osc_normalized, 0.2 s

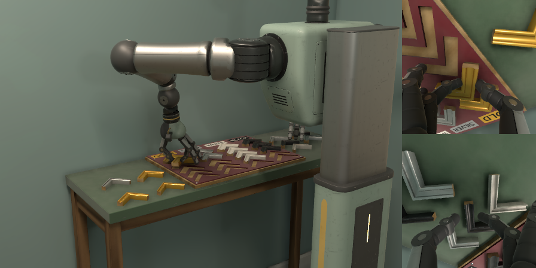R 490 -368 43, 2 6 -100, -70 71 3, 30, tips 0 -25 145, 23 102 130, 0 23 146, -23 102 129. L 514 200 45, 3 -13 -99, 71 70 -7, 20, tips 0 19 144, 23 -78 145, 0 -18 146, -23 -82 144. Base. Camera -981 1088 636, 80 -53 -28, -56 -83 -1

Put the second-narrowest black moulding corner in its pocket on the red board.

[0.014, 0.019, -0.012, 0.000, 0.000, 0.000, 0.53, 0.000, 0.000, 0.000, 0.000, 0.000, 0.000, 0.000, 0.000, 0.000, 0.000, 0.000, 0.000, 0.002, 0.004, -0.024, 0.000, 0.000, 0.000, 0.93, 0.000, 0.000, 0.000, 0.000, 0.000, 0.000, 0.000, 0.000, 0.000, 0.000, 0.000, 0.000, 0.000, 0.000, 0.000]
